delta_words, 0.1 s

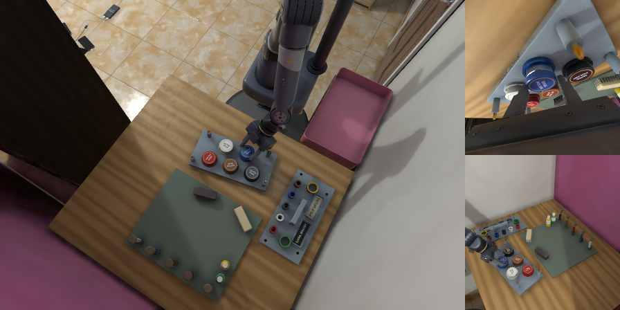R 69 1055 403, -46 83 -32, 57 0 -82, 55. Base. Camera 1116, 1 94 34, 100 -1 0

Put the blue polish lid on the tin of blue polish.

R left 1 down 5 close 9 B500500500
